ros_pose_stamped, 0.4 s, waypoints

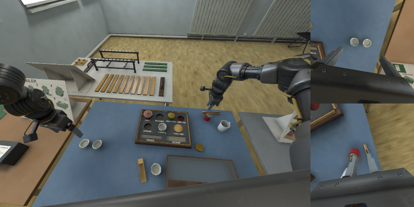R 568 -430 92, 0 0 -100, 94 -34 0, 28. L 400 359 223, 0 0 -100, 31 95 0, 110. Base. Camera 127 -9 693, 65 -7 -76, -11 -99 0
right_pose: {position: {x: 0.5677, y: -0.4304, z: 0.0922}, orientation: {x: -0.818, y: -0.575, z: 0.002, w: 0.001}}
right_gripper: {position: 0.0283}
left_pose: {position: {x: 0.3995, y: 0.3589, z: 0.2233}, orientation: {x: 0.157, y: 0.988, z: -0.001, w: 0.002}}
left_gripper: {position: 0.1100}
base: {forward: 0.0000, left: 0.0000, turn_left: 0.000}

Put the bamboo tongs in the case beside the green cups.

right_pose: {position: {x: 0.5714, y: -0.4841, z: 0.0552}, orientation: {x: -0.781, y: -0.624, z: 0.001, w: -0.001}}
left_pose: {position: {x: 0.3995, y: 0.3591, z: 0.2233}, orientation: {x: 0.158, y: 0.988, z: -0.001, w: 0.002}}
base: {forward: 0.0001, left: 0.0000, turn_left: 0.001}
